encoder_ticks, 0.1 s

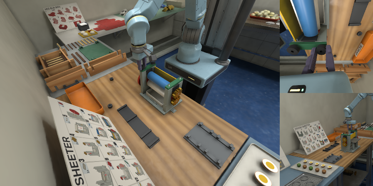R joints -20 24 -22 113 -2 54 56, 502 24 197, -1 1 -100, 98 19 -1, 24. Torso joints 539. Base. Camera 815 449 539, -41 -59 -70, -78 62 -6
1821,2316,1801,3333,2027,2662,2683,24,539,0,0,2048

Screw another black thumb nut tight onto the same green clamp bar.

1765,2330,1719,3334,2077,2675,2941,0,539,0,0,2048
